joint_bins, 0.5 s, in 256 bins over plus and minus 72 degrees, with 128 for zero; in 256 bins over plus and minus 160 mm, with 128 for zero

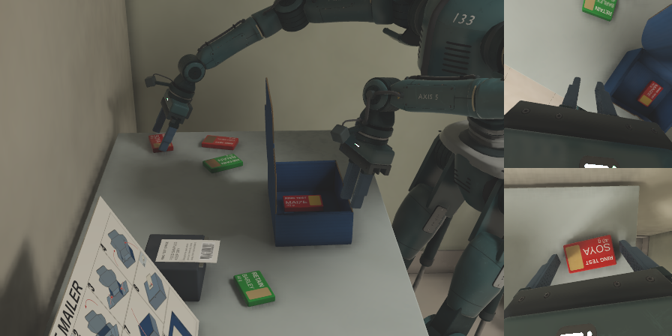R joints 80 49 -114 47 104 -36 5, 620 -513 25, 44 -8 -89, -14 -99 2, 109. L joints 104 51 -111 121 77 -71 72, 437 191 159, 26 -1 -96, -1 -100 0, 29. Torso joints 412. Base. Camera 1076 1255 850, -34 -83 -45, -92 38 -1

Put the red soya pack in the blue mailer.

126 127 129 126 129 128 128 244 128 128 128 128 128 128 128 66 128 128 128 128
